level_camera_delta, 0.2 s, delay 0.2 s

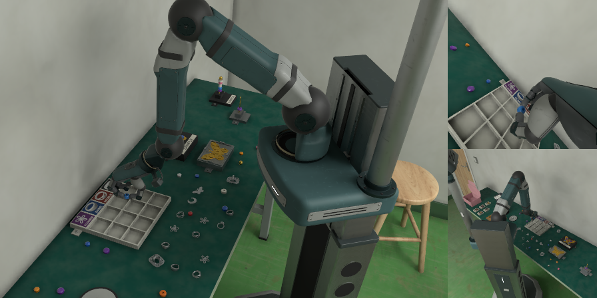R -220 986 1055, -6 100 0, -98 -6 16, 6, tips 18 30 106, 18 59 108, 6 43 71. Base. Camera 1083, 4 60 80, 100 -6 0

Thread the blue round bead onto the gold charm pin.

R555497597500528500499t500500500i500499500m500500500 B500500500
